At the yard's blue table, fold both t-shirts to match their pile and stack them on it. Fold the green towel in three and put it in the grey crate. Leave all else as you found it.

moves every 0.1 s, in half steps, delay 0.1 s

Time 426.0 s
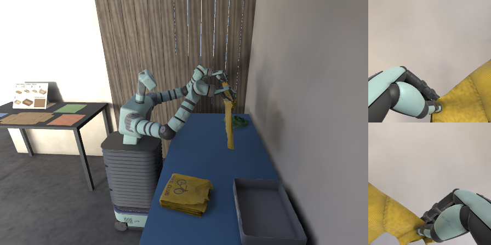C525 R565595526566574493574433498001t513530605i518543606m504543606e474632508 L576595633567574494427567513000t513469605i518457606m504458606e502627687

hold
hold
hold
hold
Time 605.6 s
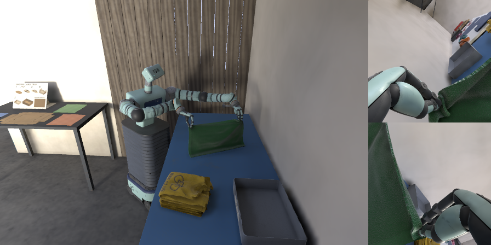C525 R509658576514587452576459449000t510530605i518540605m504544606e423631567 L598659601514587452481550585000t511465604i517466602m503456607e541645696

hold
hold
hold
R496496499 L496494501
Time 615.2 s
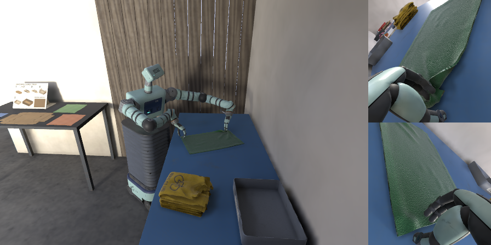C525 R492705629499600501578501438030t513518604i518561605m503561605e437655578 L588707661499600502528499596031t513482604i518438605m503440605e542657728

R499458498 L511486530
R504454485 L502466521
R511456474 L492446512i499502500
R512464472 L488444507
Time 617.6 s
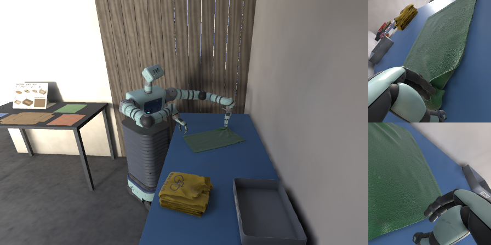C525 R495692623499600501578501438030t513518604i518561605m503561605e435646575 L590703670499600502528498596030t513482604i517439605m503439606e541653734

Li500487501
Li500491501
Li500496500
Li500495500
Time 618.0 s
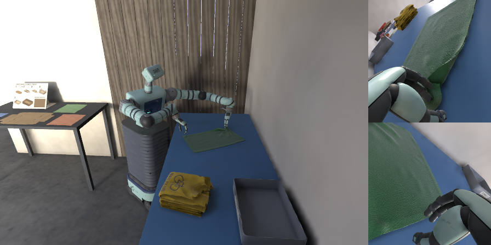C525 R495692623499600501578501438030t513518604i518561605m503561605e435646575 L590703670499600502528498596036t513482604i518425606m503443606e541653734

Li500494500
hold
Li500495499
Li500495499
hold
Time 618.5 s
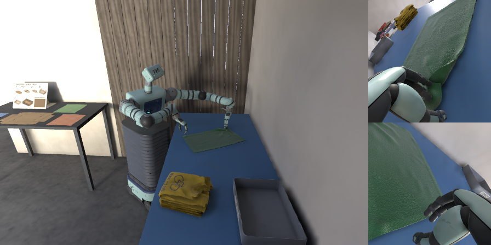C525 R495692623499600501578501438030t513518604i518561605m503561605e435646575 L590703670499600502528498596039t513482604i518418606m503443606e541653734

hold
hold
hold
L496486501
L494474500
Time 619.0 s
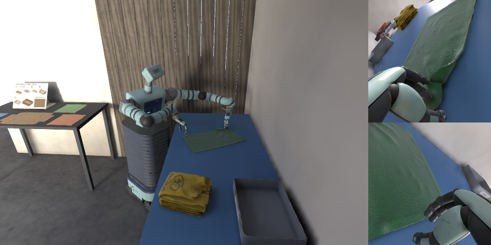C525 R495692623499600501578501438030t513518604i518561605m503561605e435646575 L590703670499600502528498596041t513482604i518414605m503443606e541653734

L494462500
L491454502
L491452502
L491454502
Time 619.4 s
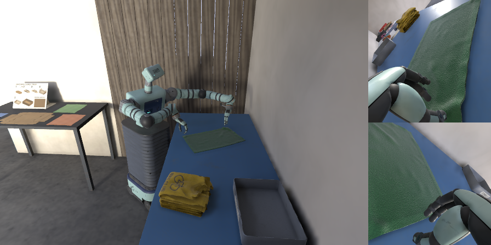C525 R495692623499600501578501438030t513518604i518561605m503561605e435646575 L589696670499600502528498596041t513482604i518414605m503443606e541650736

L493462502
L494472500
L496484501
hold
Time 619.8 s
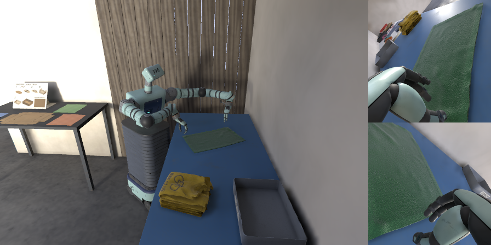C525 R495692623499600501578501438030t513518604i518561605m503561605e435646575 L588688670499600502528498596041t513482604i518414605m503443606e541646737

hold
R492496492501498498500t500496500i500503500m500503500 L480496490499494498500t500503500i500502500m500493499
R484496481 L458496478499488498500i500507500
R477496471t500497500m500503500 L438496469498482499500i500511500m500494500
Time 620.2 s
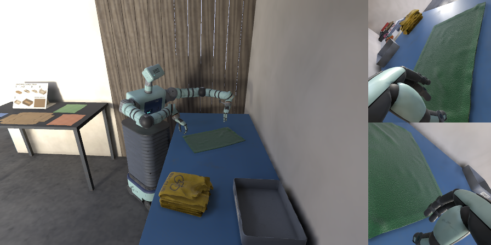C525 R494692622500600502579501438033t513517604i518562605m503562605e434646574 L585688669500600501525499597043t513483604i518415606m503440605e541646739

R472494465498498499500 L426498461498476499500i500511500
R470494465498496499500 L422498460498474499500i500511500
R472496465 L422498460498474501500i500511500
R473496464498498499500 L422498458498474501500t500496500i500501500m500502500
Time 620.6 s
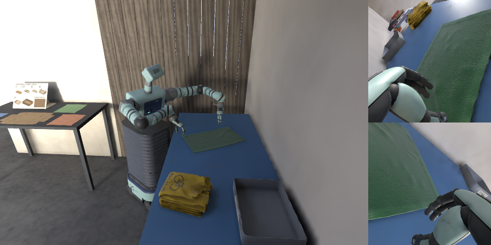C525 R489691614500600501580500440037t513515604i518564605m503564605e426646568 L570688660501600501507499600040t513485604i518429606m503436605e538642746

R473496464498498499500 L422498458498474499500t501485498i500505500m500505499
R473496464499496498500 L420498458498474499500t500501500m500499500
R472496465 L422498458496474499500m500498500
R472494465498498499500 L422498460498474499500
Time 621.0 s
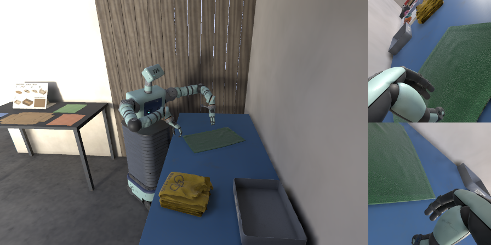C525 R483691606502600500581499442037t513515604i518564605m503564605e416647563 L553689651501600500487500599030t513479604i518434606m503438605e538640747

R472494465498498499500 L422498460498474501500
R473496464498498499500 L422496458498474501500
R473496464498498499500 L422496458498474499500
R473496464501496498500 L422498458498474499500
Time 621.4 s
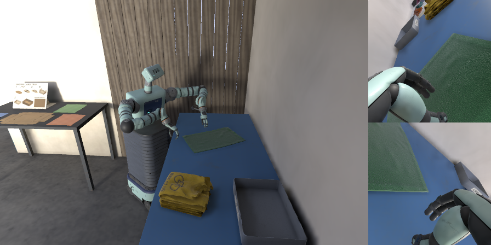C525 R478691599502600499582498443037t513515604i518564605m503564605e405647559 L538689643501600499470502595037t513485604i518435606m503436605e540642740

R470496465 L422498458498474499500
R470496465498498499500 L422498458498474499500
R472496465 L422498460498474499500
R475494464498498499500 L424498461498474499500
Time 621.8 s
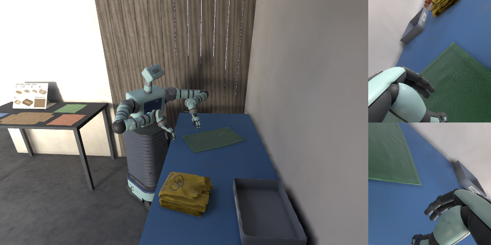C525 R472690591503600498583497445037t513515604i518564605m503564605e392647557 L521689634503600498452503588037t513485604i518435606m503436605e544648722

R475494464499496498500 L424498461498474499500
R472496465499496498500 L422498460498472499500
R472496467 L426498461498474499500
R478496473498498499500 L442498470498480499500
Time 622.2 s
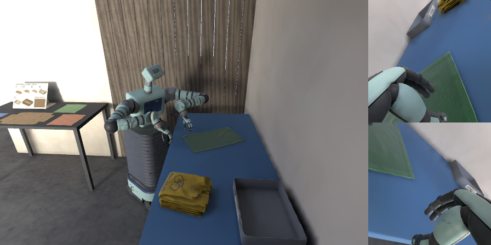C525 R465690582504600497585495447037t513515604i518564605m503564605e380645557 L502689624504600497434505575037t513485604i518435606m503436605e541648696

R488496484 L460496481498486499500
R493496494 L481496493
L496498501499498502500
hold
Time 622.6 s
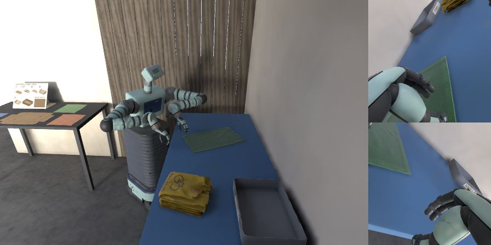C525 R463690578504600497585495448037t513515604i518564605m503564605e374643558 L495689620505600497428506569037t513485604i518435606m503436605e536644682

hold
L499496502
hold
R501496502
R503498505 L501498504
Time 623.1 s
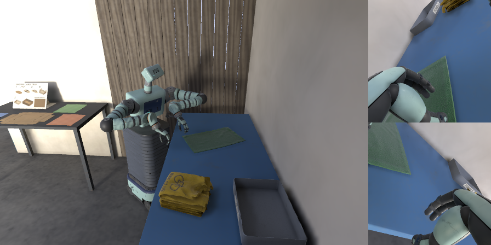C525 R463690578504600497585495448037t513515604i518564605m503564605e374643558 L495690620504600497427505569037t513485604i518435606m503436605e536644682

R501498504
hold
hold
B500499502
B501494508
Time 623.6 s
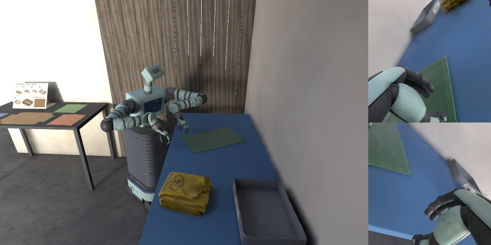C525 R463690578504600497585495448037t513515604i518564605m503564605e375643558 L495690620504600497427505569037t513485604i518435606m503436605e536644682

B502488517
B503483527
B505477536
B506471544
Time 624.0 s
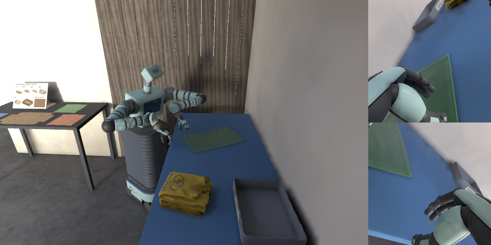C525 R466690578504600497588495452037t513515604i518564605m503564605e379644552 L496690621504600497424505565037t513485604i518435606m503436605e534644685

B507467551
B508463558
B509458564
B510455569
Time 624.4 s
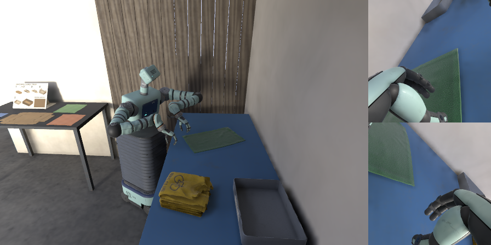C525 R474690575505600497593495464037t513515604i518564605m503564605e393644537 L498690622505600498416505554037t513485604i518435606m503436605e526644691

B511452573
B512450576
B512449579
B513449580
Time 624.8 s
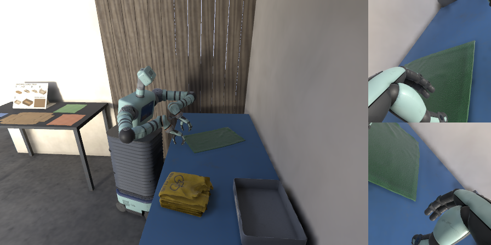C525 R489690574505600499599495488037t513515604i518564605m503564605e418644518 L501690625505600499406505532037t513485604i518435606m503436605e513645698

B513449579
B512450578
B511451576
B511453573
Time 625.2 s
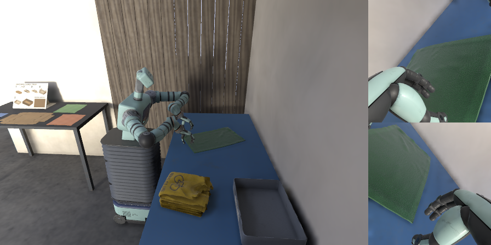C525 R505690576505600500599495513037t513515604i518564605m503564605e449644505 L504690629505600500400505508037t513485604i518435606m503436605e497645703

B510456568
B509460562
B508463556
B507468550
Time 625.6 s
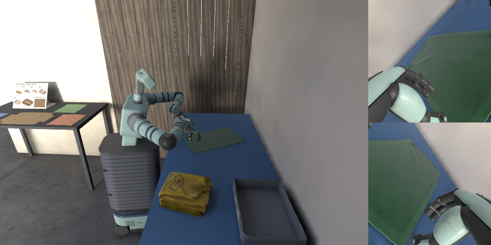C525 R517690581505600501594495533037t513515604i518564605m503564605e478644500 L505690632505600502401505487037t513485604i518435606m503436605e483644704

B506473542
B505478534
B503484525
B502490516
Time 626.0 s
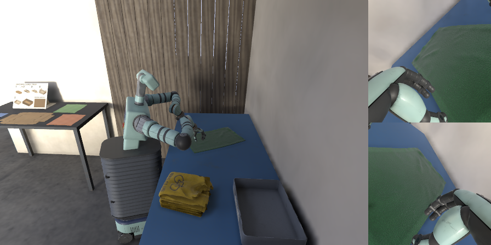C525 R525690586505600502589495546037t513515604i518564605m503564605e497644500 L506690635505600502404505474037t513485604i518435606m503436605e474644703

hold
hold
hold
hold
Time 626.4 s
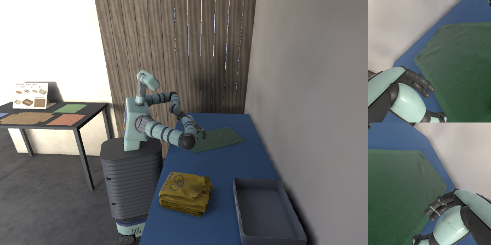C525 R526690587505600502587495548037t513515604i518564605m503564605e500644500 L506690635505600502404505471037t513485604i518435606m503436605e472644702

hold
R497504497 L497504497
R490512497501500498500 L492512498501500498500
R486520496 L488522497
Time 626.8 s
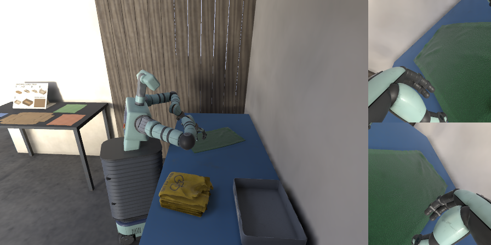C525 R526690587505600502588495548037t513515604i518564605m503564605e500644500 L506690635505600502404505471037t513485604i518435606m503436605e472645702

R487526494501502498500 L487526494501502498500
R487530494501502496500 L485528494501502496500
R485528494 L487528494501502496500
R487520494501502498500 L489522495
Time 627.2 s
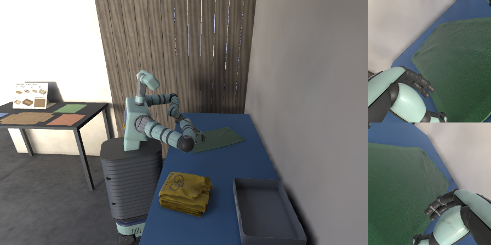C525 R524696586507600503588492547037t513515604i518564605m503564605e499648499 L504696634507600503404507472037t513485604i518435606m503436605e473649701

R490514497 L490512497501500498500
L494504500
hold
L498498499
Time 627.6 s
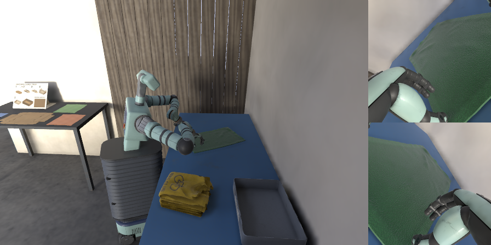C525 R522700585508600503588492546037t513515604i518564605m503564605e498650498 L502700634508600503404509473037t513485604i518435606m503436605e473652700

R498498499
L498498501
R496508499 L499508502
R492518498 L501518502499500502500
R492524498499500502500 L501524502499500504500
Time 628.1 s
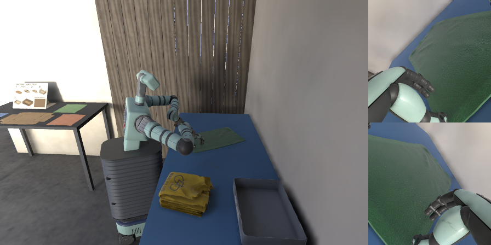C525 R522702585508600503588492546037t513515604i518564605m503564605e498651498 L503702634508600503404509473037t513485604i518435606m503436605e473653700

R492526500499500504500 L501526502
R494522500 L499522502498500501500
R496516501 L498516499
R498510501 L498510499500500500500
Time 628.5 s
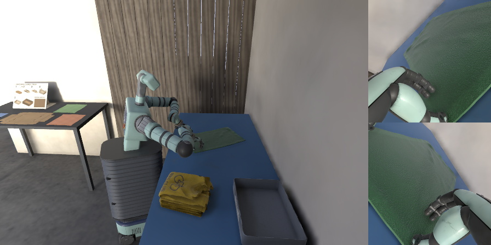C525 R521707584506600503588493546037t513515604i518564605m503564605e497655498 L503707634506600502404506472037t513485604i518435606m503436605e471657701

R498506499 L498508501
R498504499 L498504501
hold
hold
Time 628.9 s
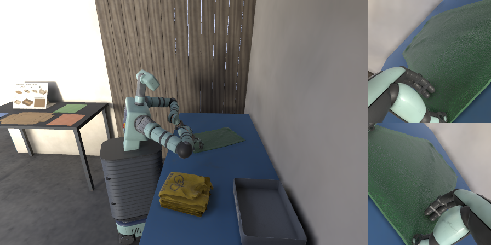C525 R520709584506600503588493546036t513516604i518564605m503564605e497656498 L503709634506600502404506472037t513485604i518435606m503436605e471659701

Rt500498501
R499502502500500500500
hold
Lt500501501
Rt500502500i500498500m500497500 Lt500498501i500503500m500503500
Rt500505500i500496500m500495500 Lt500496500i500506500m500505500
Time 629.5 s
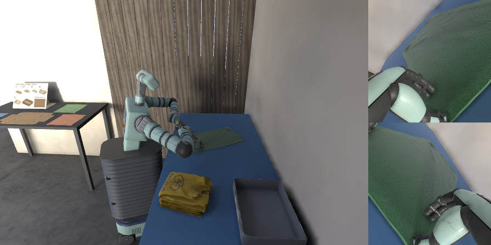C525 R520709585505600502588494547036t512515605i518564605m503564605e497656498 L503709634505600502404506473036t513485604i518435606m503436605e471659701

R498504499 L498504501t500495500
Ri500496500m500495500 Lt500495500i500506500m500505500
Rt501505500i500496500m500495500 Lt500495500i500506500m500505500
Rt501505500m500495500 Lt500495500i500506500m500505500
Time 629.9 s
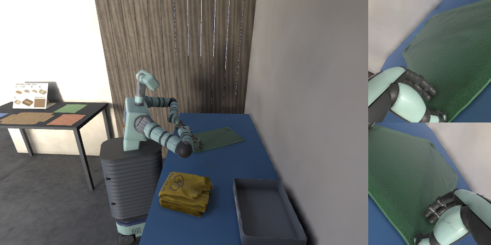C525 R520709584505600502588494547029t512517605i518560605m503559605e497656498 L503709634505600502404506473028t513483605i518442606m503441605e471659701

Ri500496500m500495500 Lt500494500i500506500m500505500
Rt501506500m500495500 Lt500494500i500507500m500505500
Ri500496501m500495500 Lt500493500i500507500m500505500
Rt501506500m500494500 Lt500493500i500507500m500505500
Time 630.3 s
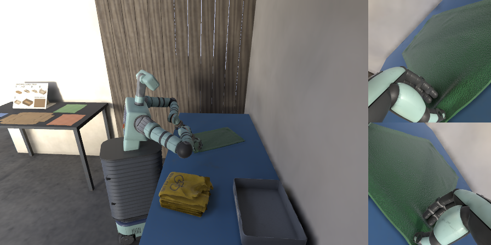C525 R520709584505600502588494547022t512520605i518556605m503553606e497656498 L503709634505600502404506473019t512480605i518449606m503447605e471659701

Rt500506500i500495500m500494500 Lt500493499i500508499m500506499
Rt500507500i500493500m500494500 Lt500492500i500508499m500506500
Rt500502499i500493499m500494499 Lt501493500i500508499m500506500
Ri500494499m500494499 Lt501498500i500507498m500505500
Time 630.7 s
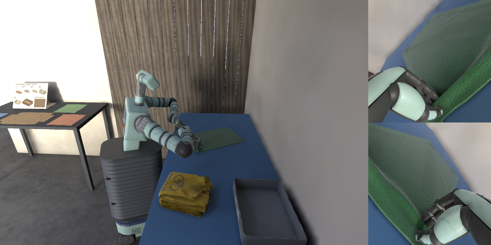C525 R520709585505600502588494547013t512523605i518550606m503547606e497656498 L503709634505600502404506473008t512474605i518456606m503453606e471659701

Ri500493499m500494499 Lm500507499
Ri500495500m500495500 Lm500507499
Ri500496500m500495500 Lm500506499
Ri500495499 Lt502482494i499508496m501504497
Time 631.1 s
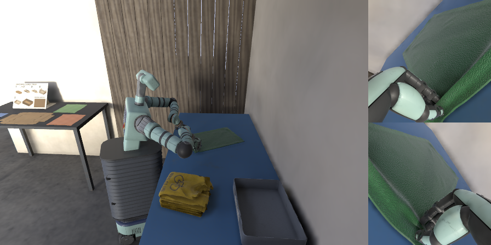C525 R520709585506600503588494547008t512523604i518544605m503542605e497656498 L503709634505600502404506473003t512475605i518459605m503458606e471659701

L498504499t503468487i497516492m501508494
Ri500496499 Lt505460479i496522487m502511492
Rt501508499m501497499
Rt503522493i499489495m501493496 Lt505461478i496523486m503512493
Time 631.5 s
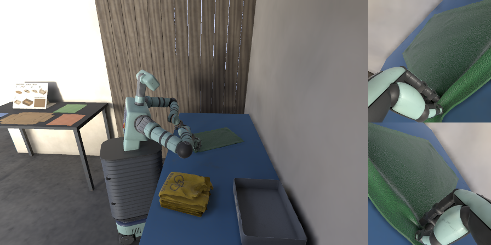C525 R520709585506600503588494547005t512522604i518540605m503539605e497656498 L503709634505600502404506473000t513472605i518460605m502459605e471659701

Rt505534485i497481489m502488493
Rt505536482i498478487m502487492
hold
Rt505534482i498479487
Rt505535482i497478486 L498502501
